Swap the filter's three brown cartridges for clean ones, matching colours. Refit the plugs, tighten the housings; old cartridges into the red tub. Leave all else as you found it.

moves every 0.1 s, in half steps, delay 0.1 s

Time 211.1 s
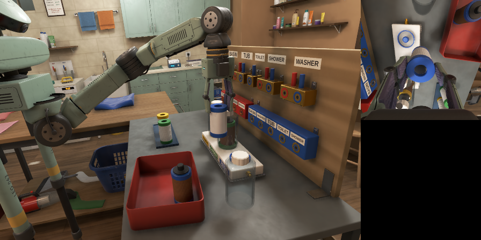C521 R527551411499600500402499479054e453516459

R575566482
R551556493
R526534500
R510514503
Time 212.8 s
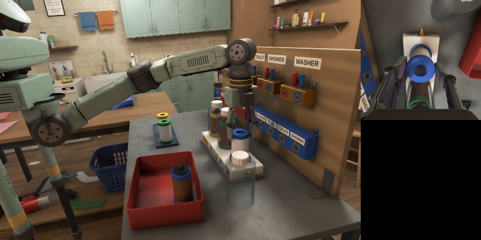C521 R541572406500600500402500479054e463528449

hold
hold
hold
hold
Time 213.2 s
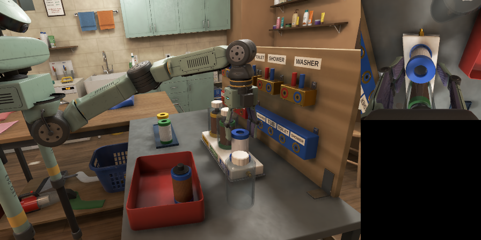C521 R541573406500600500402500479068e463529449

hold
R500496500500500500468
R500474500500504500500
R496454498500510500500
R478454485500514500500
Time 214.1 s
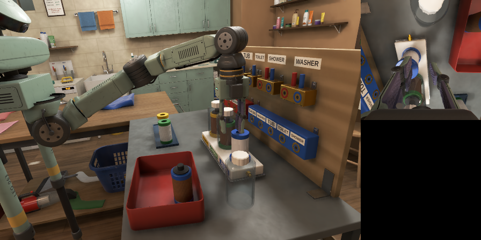C521 R530564399500600500400500492036e460523451

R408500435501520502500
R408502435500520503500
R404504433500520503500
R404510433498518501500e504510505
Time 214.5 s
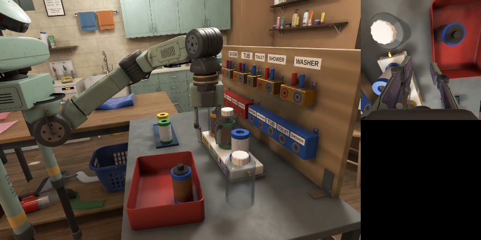C521 R511564386500600500400500507036e456519456

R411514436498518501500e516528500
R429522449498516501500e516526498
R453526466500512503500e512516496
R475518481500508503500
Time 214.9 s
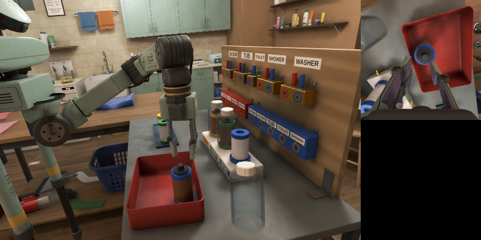C521 R494567375501600500402501519036e457522456

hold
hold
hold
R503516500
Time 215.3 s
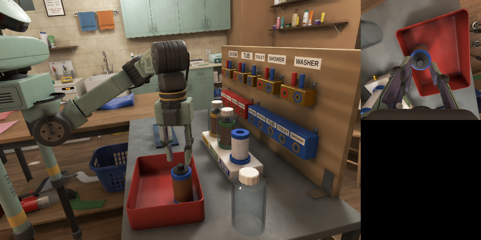C521 R492569373500600500402500521036e458523456

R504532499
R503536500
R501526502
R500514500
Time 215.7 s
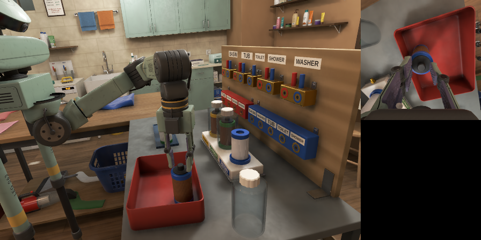C521 R493574373500600500402499521036e459525456

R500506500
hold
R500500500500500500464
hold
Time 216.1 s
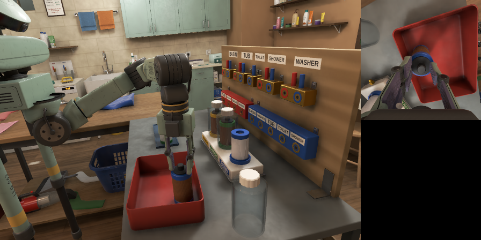C521 R493576373500600500402500521036e459526456

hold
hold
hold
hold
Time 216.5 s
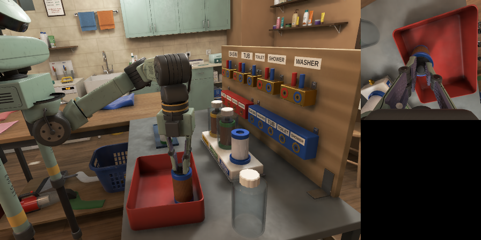C521 R493576373500600500402500521017e459526456

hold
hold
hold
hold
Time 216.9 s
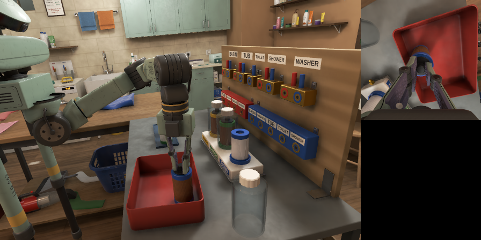C521 R493576373500600500402500521016e459526456

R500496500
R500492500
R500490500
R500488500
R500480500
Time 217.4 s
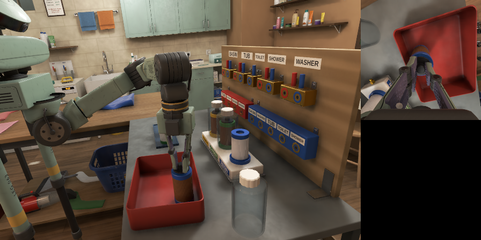C521 R493575373500600500402500521016e459525456

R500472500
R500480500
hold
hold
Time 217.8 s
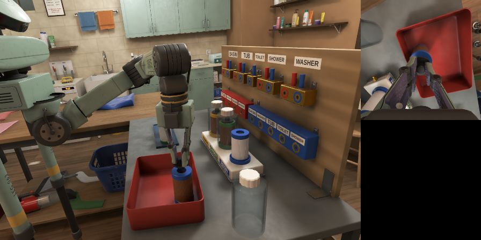C521 R493570373500600500402500521016e458523456

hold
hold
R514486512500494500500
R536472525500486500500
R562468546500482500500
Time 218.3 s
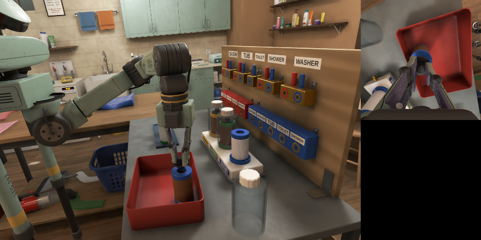C521 R494570374500600500402500520016e458523456

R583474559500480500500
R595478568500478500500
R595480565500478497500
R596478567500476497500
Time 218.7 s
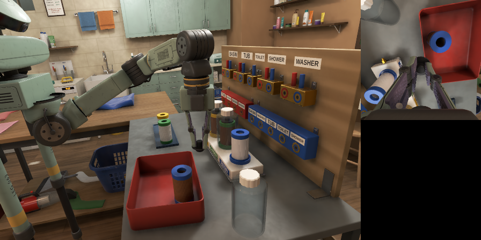C521 R509564385499600499400499506016e457522456

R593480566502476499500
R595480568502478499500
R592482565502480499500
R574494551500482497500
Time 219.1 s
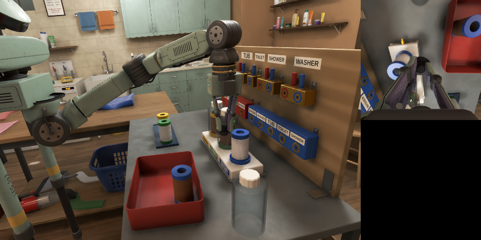C521 R529559398499600499401499489016e460523451

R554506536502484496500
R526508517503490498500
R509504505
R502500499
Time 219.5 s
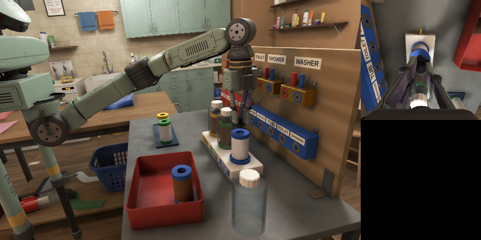C521 R540559406500600500402500479016e463524444

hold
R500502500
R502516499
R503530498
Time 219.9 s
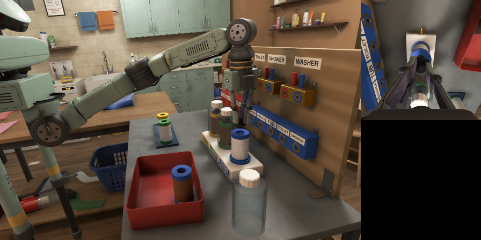C521 R540560406500600500402500478016e463524444

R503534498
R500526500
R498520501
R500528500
